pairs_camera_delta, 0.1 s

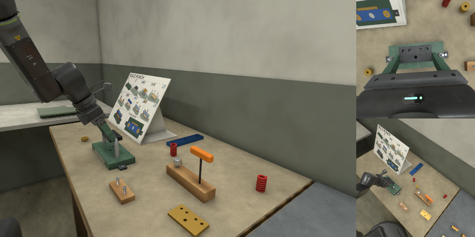R -247 54 719, 36 78 51, 59 23 -77, 86. Base. Camera 342, 2 -96 -28

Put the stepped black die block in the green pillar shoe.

position x=-1 y=+17 z=+5 rotation rx=+0.1 ry=+0.0 rz=-0.1 grip=-10 | base forward=+0 left=+0 turn_left=+0.0
